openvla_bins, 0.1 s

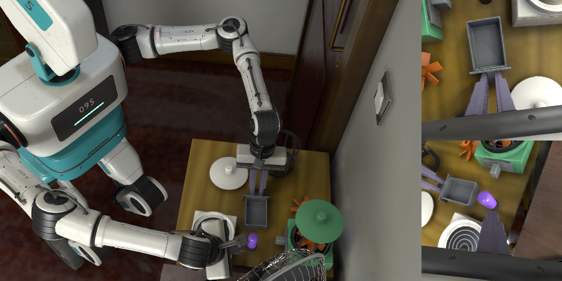R 73 275 1154, 41 18 89, 11 96 -24, 0. L 131 149 1282, -2 74 67, -100 -6 4, 13. Base. Camera 1145, 1 -59 -81

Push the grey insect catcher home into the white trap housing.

128 128 128 128 128 128 1 128 128 128 128 128 128 0 128 128 128
